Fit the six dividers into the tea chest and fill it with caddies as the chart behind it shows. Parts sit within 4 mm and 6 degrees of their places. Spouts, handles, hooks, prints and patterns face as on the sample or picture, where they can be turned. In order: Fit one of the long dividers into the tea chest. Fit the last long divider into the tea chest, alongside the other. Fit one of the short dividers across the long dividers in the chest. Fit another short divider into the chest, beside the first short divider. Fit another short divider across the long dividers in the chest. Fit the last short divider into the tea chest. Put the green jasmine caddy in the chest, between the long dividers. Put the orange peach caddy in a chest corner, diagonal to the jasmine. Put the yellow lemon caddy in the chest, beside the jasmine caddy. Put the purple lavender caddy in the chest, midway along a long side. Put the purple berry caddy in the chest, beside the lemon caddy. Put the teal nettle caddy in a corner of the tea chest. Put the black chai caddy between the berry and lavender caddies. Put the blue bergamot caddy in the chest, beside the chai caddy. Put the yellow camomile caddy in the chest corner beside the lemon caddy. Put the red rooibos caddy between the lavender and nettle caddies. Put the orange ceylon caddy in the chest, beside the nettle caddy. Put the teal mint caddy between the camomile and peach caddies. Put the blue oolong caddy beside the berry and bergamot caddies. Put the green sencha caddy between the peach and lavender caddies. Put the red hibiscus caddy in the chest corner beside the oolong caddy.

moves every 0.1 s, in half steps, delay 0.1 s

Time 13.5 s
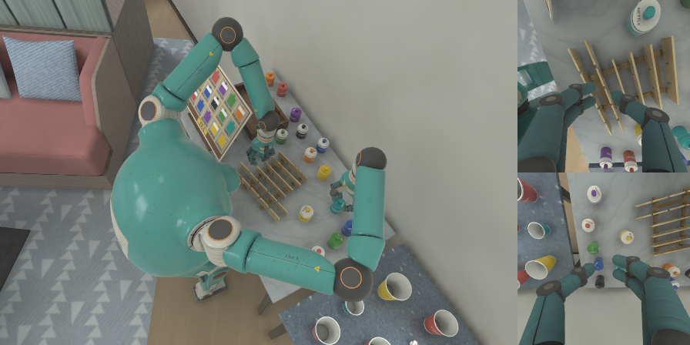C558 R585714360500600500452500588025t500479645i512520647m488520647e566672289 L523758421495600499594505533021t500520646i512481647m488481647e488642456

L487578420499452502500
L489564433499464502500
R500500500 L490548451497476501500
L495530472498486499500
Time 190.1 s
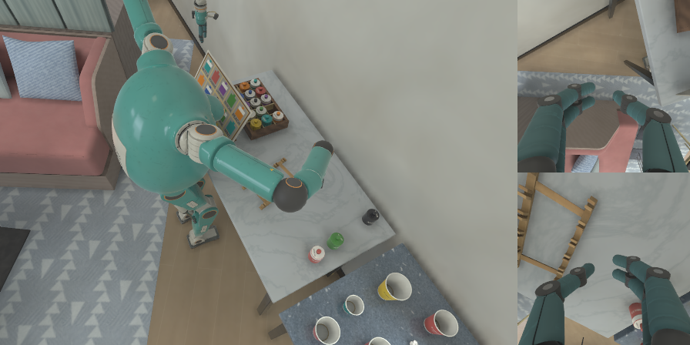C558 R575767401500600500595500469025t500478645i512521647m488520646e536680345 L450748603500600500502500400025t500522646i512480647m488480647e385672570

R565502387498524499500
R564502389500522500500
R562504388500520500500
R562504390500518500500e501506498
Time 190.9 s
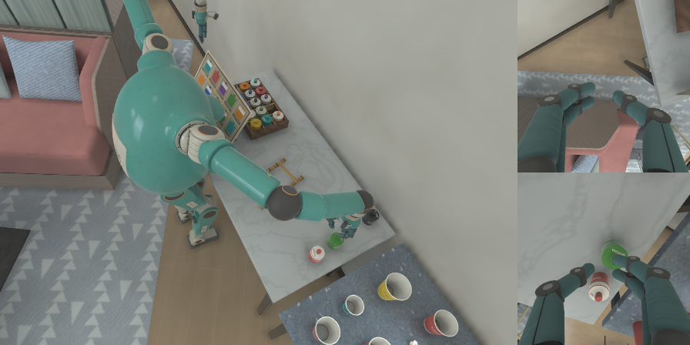C558 R599768358500600500584500446025t500478645i512521647m488520646e532682340 L450748603500600500502500400025t500522646i512480647m488480647e385672570

hold
hold
hold
hold
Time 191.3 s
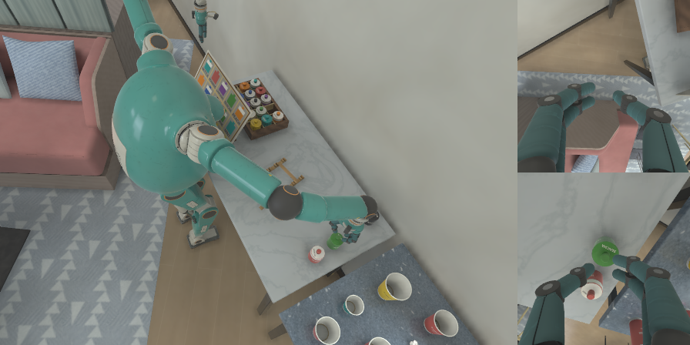C558 R602768354500600500583500444025t500478645i512521647m488520646e533683341 L450748603500600500502500400025t500522646i512480647m488480647e385672570

hold
R502512501
R504526502
R504536502
R504536502t500503501i500495500m500497501
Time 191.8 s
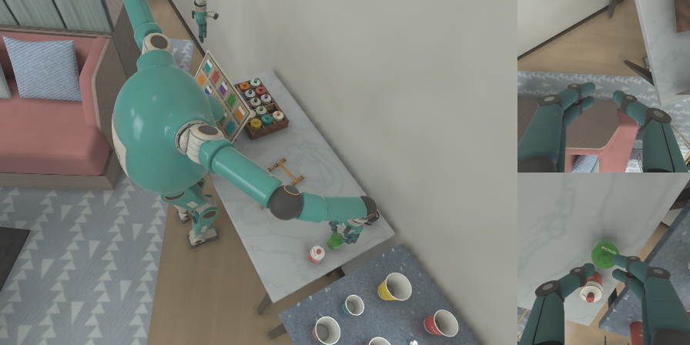C558 R602770354500600500583500444025t500478645i512521647m488520646e534685342 L450748603500600500502500400025t500522646i512480647m488480647e385672570

R502528501t500504501m500496501
R500518500t500504500i500494500m500495500
R500510500t500506500i500494500m500494500
Rt500506500i500494500m500494500
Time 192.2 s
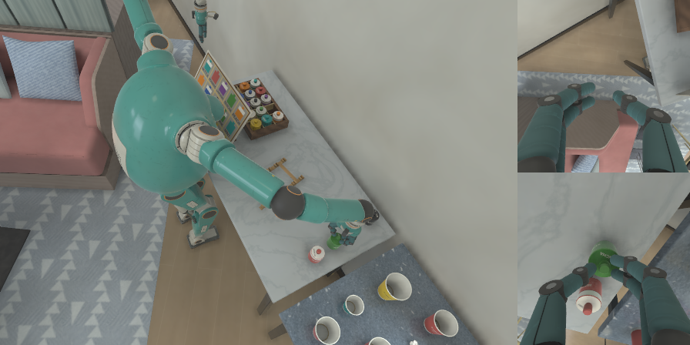C558 R603777354500600500583500444018t500481646i512516647m488517647e536687343 L450748603500600500502500400025t500522646i512480647m488480647e385672570

Ri500494500m500494500
Rt500501500i500494500m500499500
Rt500500499i500494499m500499499
Rt500505498i500498499m500495498
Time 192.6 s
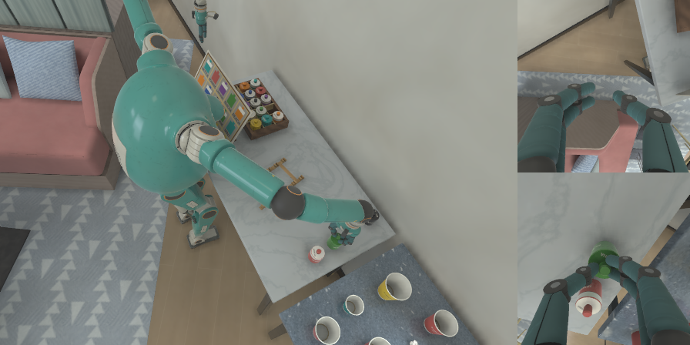C558 R603778354500600500583500444010t500485646i512511647m488514648e536688343 L450748603500600500502500400025t500522646i512480647m488480647e385672570

Rt500509497i500497498m500492498
Rt500511496i500496497m500492497
R500494500
R499476502i500495498m500492497
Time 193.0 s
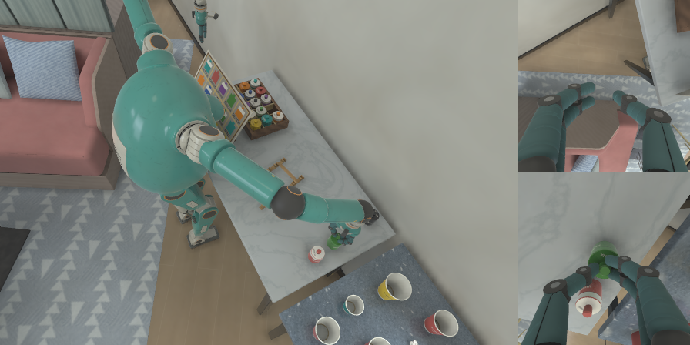C558 R603778354500600500583500444008t500486646i512509647m488513647e536688343 L450748603500600500502500400025t500522646i512480647m488480647e385672570

R498456508500498500500
R488444532500490500500
R476444560500484500500
R468454587500474500500t500510496i500494498m500490496
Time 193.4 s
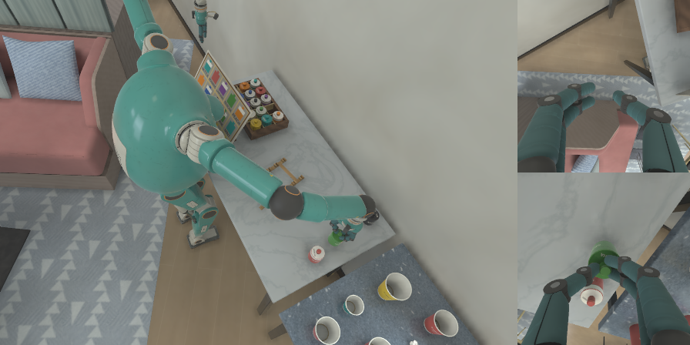C558 R602770357500600500585500447007t500486645i512509646m488513647e534684341 L450748603500600500502500400025t500522646i512480647m488480647e385672570

R461470606500466500500t500511496m500489496
R458480616500456500500t500512495i500493497
R458482616502448501500e515490519
R458484616502438501500e522492527
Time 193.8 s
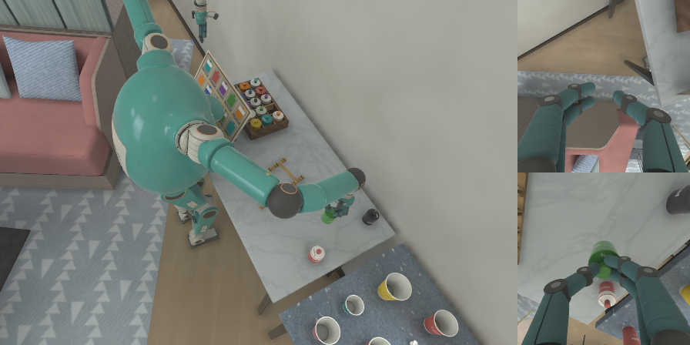C558 R594762378501600499595499469007t500487645i512509646m488513647e533680341 L450748603500600500502500400025t500522646i512480647m488480647e385672570

R457484617502432501500e526498532
R458486616499428502500e532500539
R458484616500428500500e536502548
R458484616502428501500e536500552
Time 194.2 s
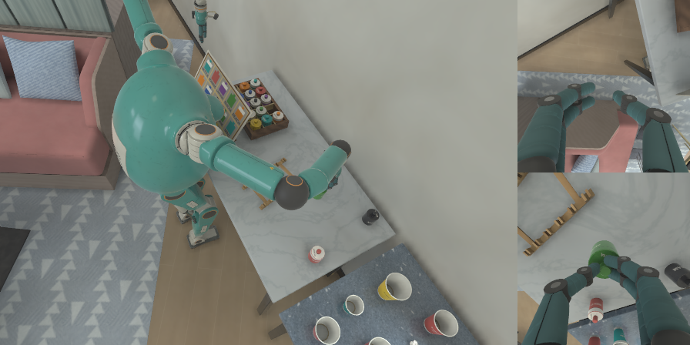C558 R584759403501600500598499518006t500487645i512508646m488513647e538679348 L450749603499600500502500400025t500522646i512480647m488480647e385672570

R458482616502428501500
R455486617502428501500
R458484616502428501500
R458484616502428501500
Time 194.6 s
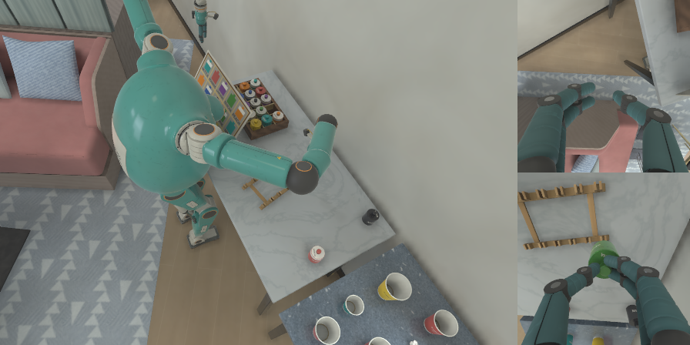C558 R575755428501600501575499566006t500487645i512508646m488513647e546680361 L450748603499600500502500400025t500522646i512480647m488480647e385672570

R458482616502428501500e531500593
R458482616500428500500e525496596
R457484617500428500500e519500602
R458486616502428501500e514506604
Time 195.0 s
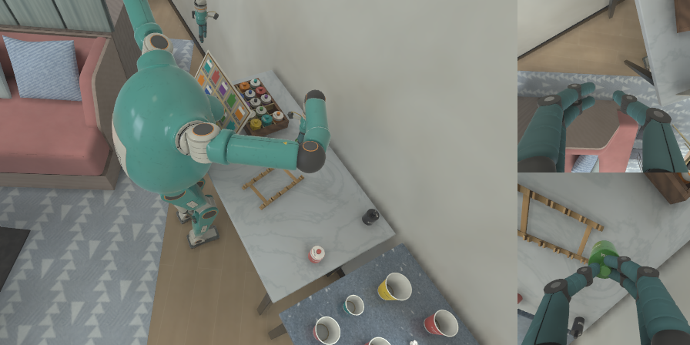C558 R567752450500600501537499593006t500487645i512508646m488513647e553680380 L450748603500600500502500400025t500522646i512480647m488480647e385672570

R458484616502428501500i500495498m500488495e507506605
R458486616502428501500e500506608
R457488617503428499500e489506612
R457492617502430501500e481510614
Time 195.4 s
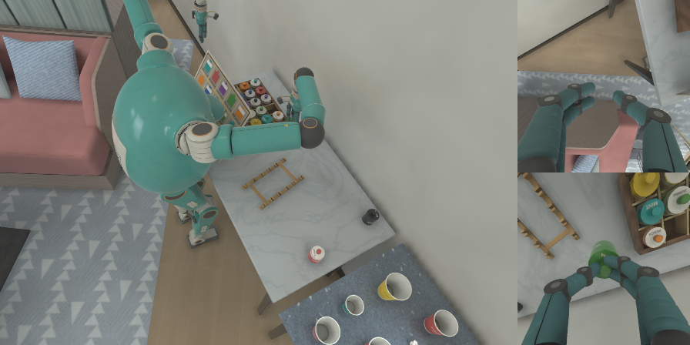C558 R556749478499600502477498597006t500487645i512508646m488513647e554681403 L450748603499600500502500400025t500522646i512480647m488480647e385672570

R457492617502434501500e472510614
R456502615500442500500e463516614
R457504613503450499500e454516611
R463514598503460499500e450518596
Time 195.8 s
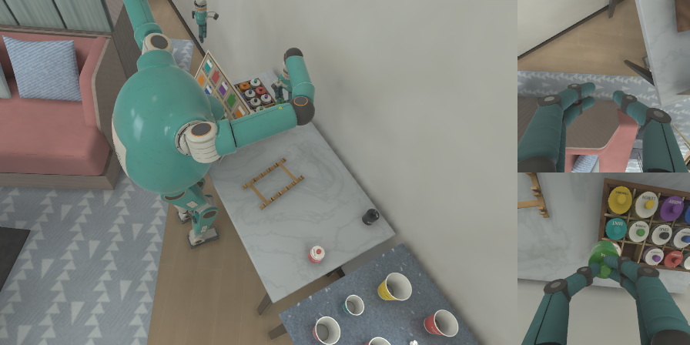C558 R547748503498600501435498576006t500487645i512508646m488513647e549684428 L450749603499600500502500400025t500522646i512480647m488480647e385672570

R472530576500470500500e456526576
R486540545500480500500
R495542518503488499500
R501530503503494499500
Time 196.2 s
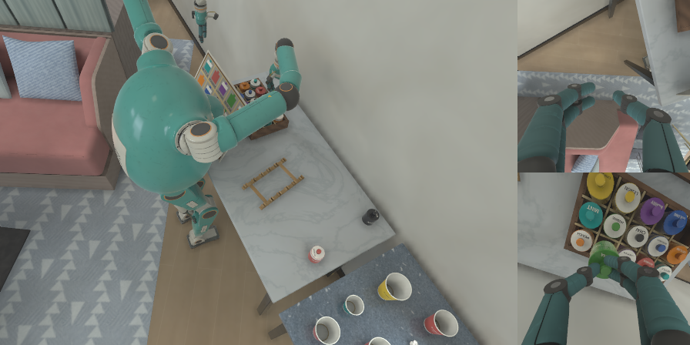C558 R541752519498600501419498559006t500487645i512508646m488513647e539689445 L450749603499600500502500400025t500522646i512480647m488480647e385672570

R501520498
R500510500
hold
hold
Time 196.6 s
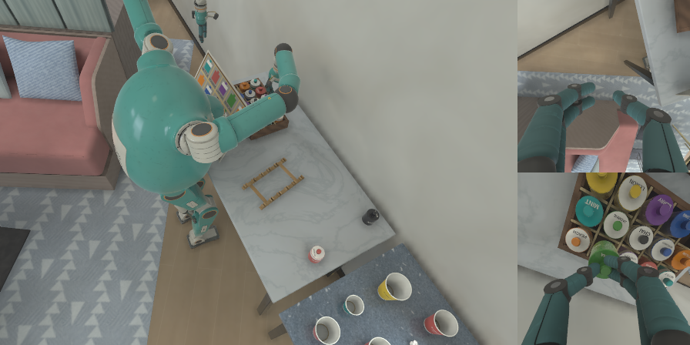C558 R541758520498600502417497556006t500487645i512508646m488513647e539692445 L450748603500600500502500400025t500522646i512480647m488480647e385672570

hold
R503508499503506499500
R503516499504510500500
R504526497
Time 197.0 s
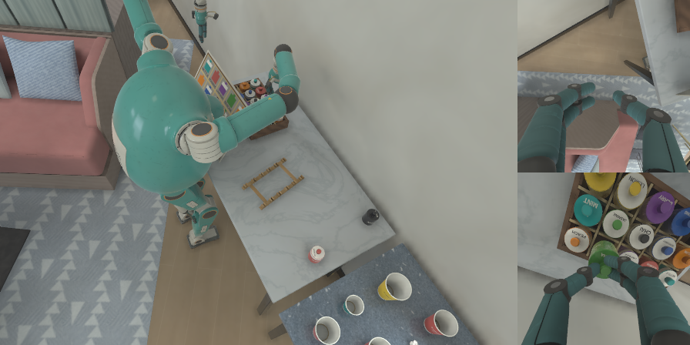C558 R541759520498600503419497558006t500487645i512508646m488513647e540693444 L450748603500600500502500400025t500522646i512480647m488480647e385672570

R500532500
R498540499
R500544500
R500544500
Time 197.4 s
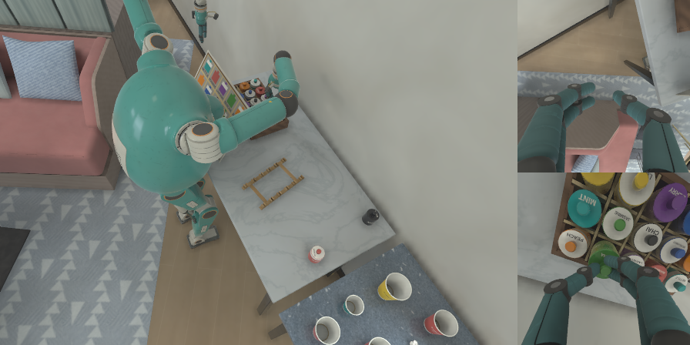C558 R541767520498600504420496559006t500487645i512508646m488513647e540697444 L450748603500600500502500400025t500522646i512480647m488480647e385672570

R500542500t500508497i500496499m500490496e495516506
R500530500t500503499i500499500m500497499e495510504
R500516500t500499500i500501500m500501500
R500508500t500498500i500502500m500502500
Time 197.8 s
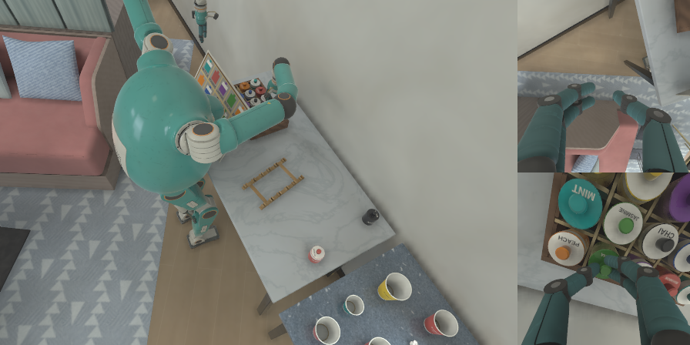C558 R541774520498600503420496559008t500486646i512509646m488513647e539701445 L450748603500600500502500400025t500522646i512480647m488480647e385672570

R500504500t500497500i500503500m500503500
Rt500495500i500505500m500504500
Rt500491500i500511500m500507499
Rt500490500i500511500m500507499
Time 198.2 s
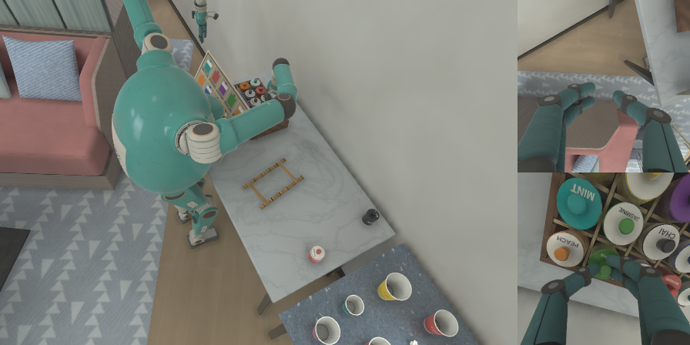C558 R541775520498600504420496559012t500485645i512511646m488516647e539701445 L450748603500600500502500400025t500522646i512480647m488480647e385672570

Rt500490501i500507500m500507499
Rt500492501m500504500
R501494498t500495501m500500501
R501474498t500501500i500499500m500498500
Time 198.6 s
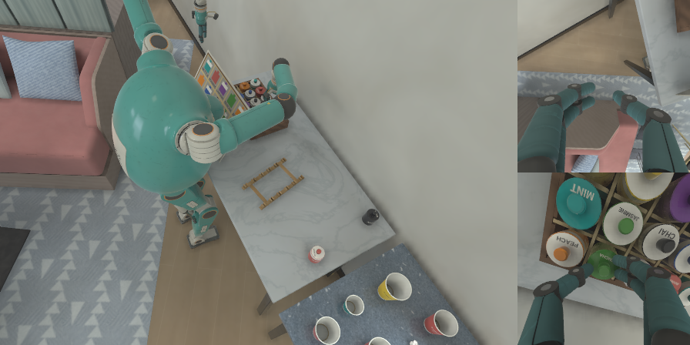C558 R541775520498600504420496559030t500475645i512520646m488523646e539701445 L450749603499600500502500400025t500522646i512480647m488480647e385672570

R504452493t500508498i500496499m500495499
R508450472t500501500i500500501m500498500
R512460443500502500500t500501500i500499500m500499500
R519476411t500503499i500497499m500496499e549472415
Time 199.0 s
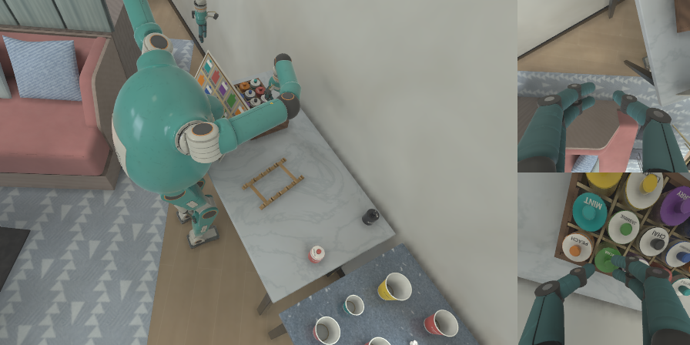C558 R542767518498600504419496559023t500479644i512518646m488520646e542697441 L450748603500600500502500400025t500522646i512480647m488480647e385672570

R527490388497504501500t500499500i500501500m500499500e550476395
R528498377497506501500t500502500i500498500m500498500e546484386
R526504376497508501500t500499501i500503501m500502501e537488382
R528504377500508500500t500500501e525488382
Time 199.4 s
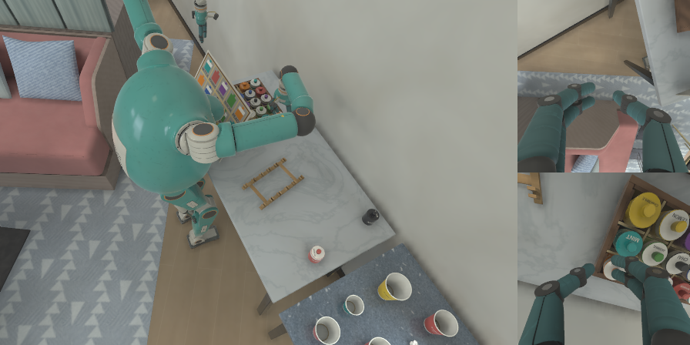C558 R547764496499600503421497562023t500478644i512518646m488519646e552692420 L450749603499600500502500400025t500522646i512480647m488480647e385672570

R528504377497508501500e514488381
R525504378497508501500e503488385
R526504376497510501500e495488385
R528502377498510499500e486486384
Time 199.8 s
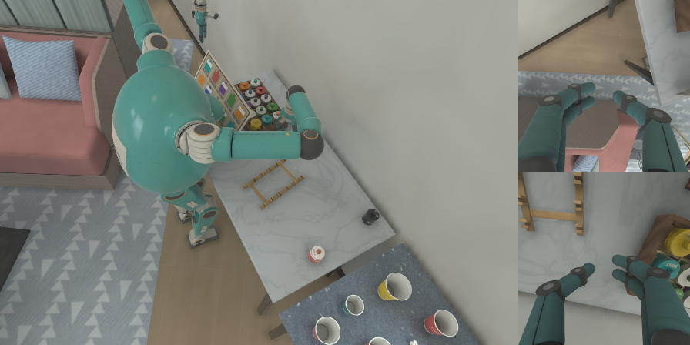C558 R553765466499600503426497567024t500478645i512520647m488520647e556689395 L450748603500600500502500400025t500522646i512480647m488480647e385672570

R527504379497510501500e479488388
R527504379499510502500e470486392
R527504379497510501500e462484395
R528502377498510499500e453482399
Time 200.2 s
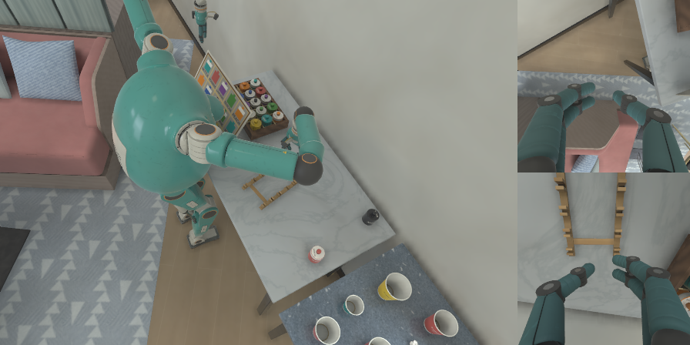C558 R559766443499600502431498572024t500478645i512520647m488520647e551686370 L450749603499600500502500400025t500522646i512480647m488480647e385672570

R525504378498510499500e449484408
R526504376497510501500e442482411
R527502379499510502500e440478424
R530502378498510499500
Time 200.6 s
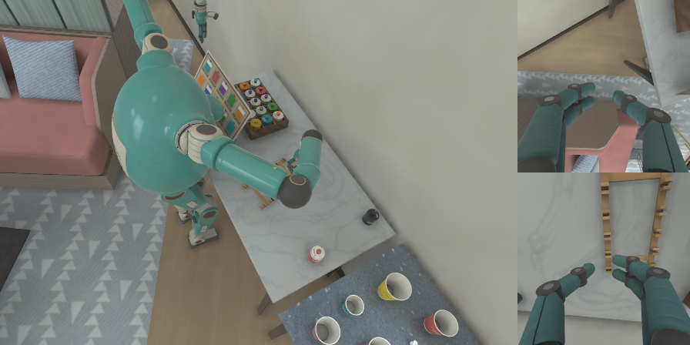C558 R564766416500600502436498577024t500478645i512520647m488520647e540683349 L450748603500600500502500400025t500522646i512480647m488480647e385672570

R527504379498510499500
R527504379498510499500
R527504379498510499500
R527504379497510501500
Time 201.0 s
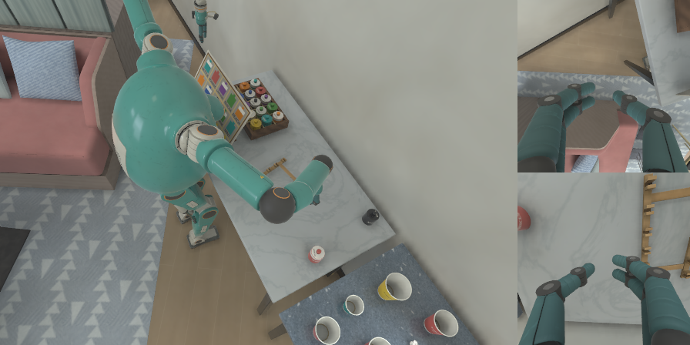C558 R571767387500600501443499582024t500478645i512520647m488520647e527678336 L450748603500600500502500400025t500522646i512480647m488480647e385672570

R528502377499508502500
R528502377500508500500
R526502381498508499500
R525504387
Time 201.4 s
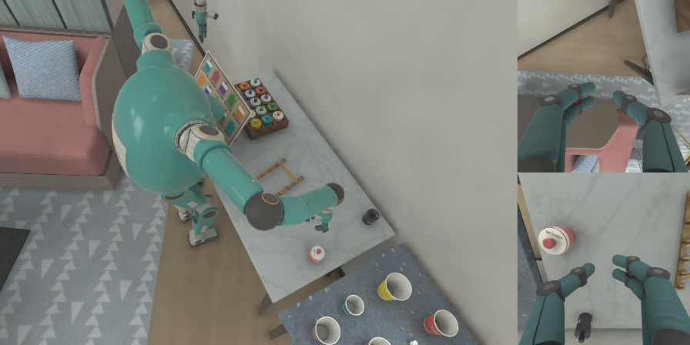C558 R577768360500600501448499586024t500478645i512520647m488520647e518676330 L450748603500600500502500400025t500522646i512480647m488480647e385672570

R522504401500502500500
R516504425500502500500
R510504455498502499500
R505502482
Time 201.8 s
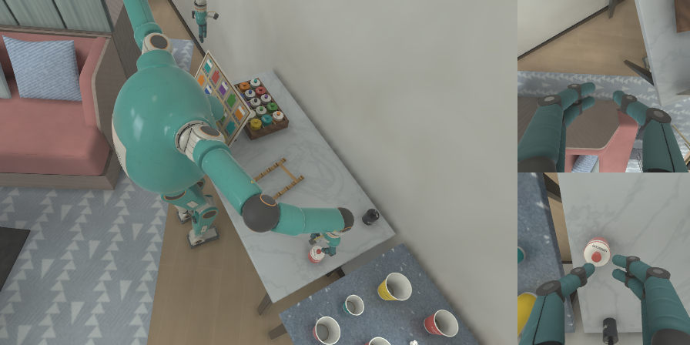C558 R581768343500600501450499587024t500478645i512520647m488520647e516675329 L450748603500600500502500400025t500522646i512480647m488480647e385672570

R502500496
hold
hold
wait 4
R503514499
